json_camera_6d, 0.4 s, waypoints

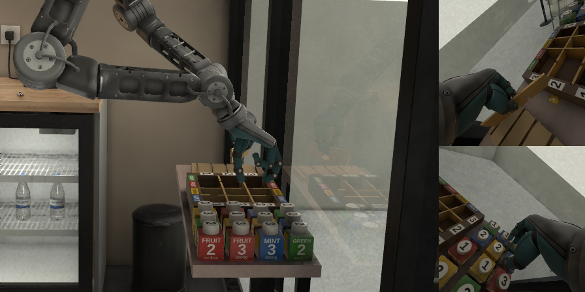R 76 66 1597, -4 97 22, 96 -2 27, 42, tips 15 18 124, 24 75 125, 6 76 125, -10 40 66. L 62 4 2139, -3 97 22, -93 -11 36, 0, tips 15 -39 125, 24 -55 125, 6 -54 126, -10 -41 57. Base. Camera 582, 4 -97 -22
{"right": {"position": [0.076, 0.066, 1.597], "rotation": [-0.262, -0.227, 0.938, 0.964, -0.018, 0.265], "gripper": 0.042, "thumb": [0.015, 0.018, 0.124], "index": [0.024, 0.075, 0.125], "middle": [0.006, 0.076, 0.125], "ring": [-0.010, 0.040, 0.066]}, "left": {"position": [0.062, 0.004, 2.139], "rotation": [-0.372, 0.195, -0.908, -0.928, -0.111, 0.356], "gripper": 0.000, "thumb": [0.015, -0.039, 0.125], "index": [0.024, -0.055, 0.125], "middle": [0.006, -0.054, 0.126], "ring": [-0.010, -0.041, 0.057]}, "base": [0.000, 0.000, 0.000]}

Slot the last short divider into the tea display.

{"right": {"position": [0.077, 0.066, 1.597], "rotation": [-0.262, -0.228, 0.938, 0.964, -0.018, 0.265], "gripper": 0.042, "thumb": [0.015, 0.019, 0.125], "index": [0.024, 0.075, 0.125], "middle": [0.006, 0.075, 0.125], "ring": [-0.010, 0.040, 0.066]}, "left": {"position": [0.056, 0.015, 2.090], "rotation": [-0.633, 0.145, -0.761, -0.774, -0.155, 0.614], "gripper": 0.000, "thumb": [0.016, -0.051, 0.121], "index": [0.023, -0.050, 0.123], "middle": [0.006, -0.047, 0.123], "ring": [-0.010, -0.042, 0.056]}, "base": [0.000, 0.000, 0.000]}
